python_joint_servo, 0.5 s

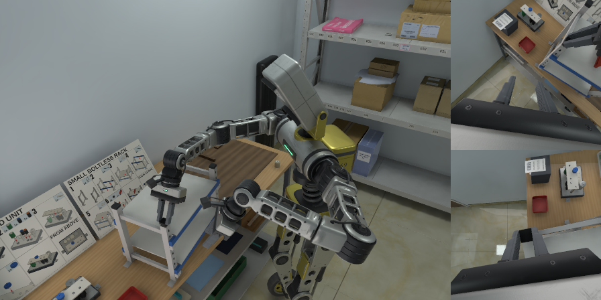R joints 93 -6 -77 43 -97 70 0, 612 110 1125, 32 38 -87, 76 -65 0, 25. L joints 115 69 -96 110 -88 72 23, 491 281 1183, 51 -18 -84, -34 -94 0, 43. Torso joints 485. Base. Camera 594 955 1943, -20 -81 -55, -97 26 -3
right.servo_j([1.618, -0.111, -1.348, 0.750, -1.691, 1.230, -0.006])
right.gripper.move(0.025)
left.servo_j([2.006, 1.205, -1.680, 1.923, -1.539, 1.264, 0.400])
left.gripper.move(0.043)
torso.move(0.485)
base.move(0.000, 0.000, 0.000)

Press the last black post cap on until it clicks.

right.servo_j([1.584, -0.104, -1.366, 0.764, -1.707, 1.197, -0.002])
right.gripper.move(0.001)
left.servo_j([2.003, 1.202, -1.681, 1.916, -1.538, 1.262, 0.396])
